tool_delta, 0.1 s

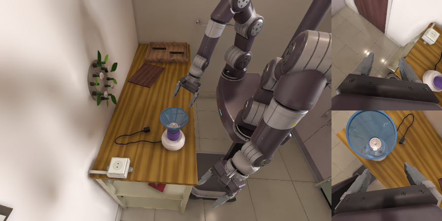R 84 635 645, -34 92 -20, -80 -17 58, 94. L 141 621 166, -52 82 -26, -44 1 90, 70. Base. Camera 897, -1 75 66, 100 1 0

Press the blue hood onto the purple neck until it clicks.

R528496500506485502500 L501501500500500500500 B500500500
